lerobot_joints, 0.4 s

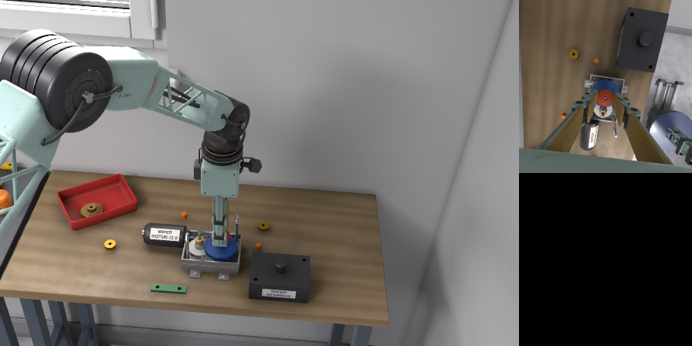R joints 33 52 79 0 49 57, 811 -498 100, 0 0 -100, -100 -1 0, 41. Torso joints 143. Camera -290 -601 1237, 76 1 -65, 6 -100 5
{"j1.pos": 32.6, "j2.pos": 52.3, "j3.pos": 78.7, "j4.pos": 0.2, "j5.pos": 49.0, "j6.pos": 56.9, "grip.pos": 23, "t1.pos": 143.2}

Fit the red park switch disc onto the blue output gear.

{"j1.pos": 32.6, "j2.pos": 52.8, "j3.pos": 78.9, "j4.pos": 0.1, "j5.pos": 48.2, "j6.pos": 57.0, "grip.pos": 18, "t1.pos": 143.2}
